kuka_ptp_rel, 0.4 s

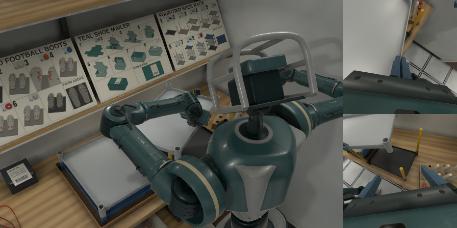R joints 85 118 -90 117 125 -49 -50, 349 -450 327, 61 42 -67, 57 -82 1, 110. L joints 103 4 -100 104 80 -50 36, 374 -168 311, 19 -51 -84, -94 -34 -1, 3. Torso joints 505. Base. Camera -310 601 1127, 60 -53 -60, -67 -74 -1

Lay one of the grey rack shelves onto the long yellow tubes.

R: PTP_REL {A1 -0.01, A2 0.02, A3 -0.07, A4 0.05, A5 -0.02, A6 0.08, A7 -0.04}
L: PTP_REL {A1 -5.13, A2 -4.76, A3 3.07, A4 -14.30, A5 13.86, A6 0.62, A7 -31.19}
L: GRIP(0.0)
